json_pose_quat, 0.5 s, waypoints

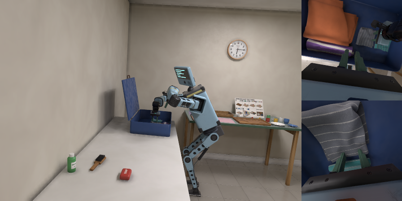R 511 40 20, 0 1 -100, 100 1 0, 38. L 388 197 240, 33 1 -94, 2 -100 0, 20. Base. Camera 271 2495 662, 12 -98 -16, -99 -13 6
{"right": {"position": [0.511, 0.040, 0.020], "rotation": [0.005, -0.702, -0.712, -0.005], "gripper": 0.038}, "left": {"position": [0.388, 0.197, 0.240], "rotation": [0.002, -0.985, -0.008, -0.170], "gripper": 0.020}, "base": [0.000, 0.000, 0.000]}

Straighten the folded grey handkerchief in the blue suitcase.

{"right": {"position": [0.512, 0.036, 0.019], "rotation": [0.108, -0.694, -0.704, -0.109], "gripper": 0.039}, "left": {"position": [0.389, 0.197, 0.240]}}
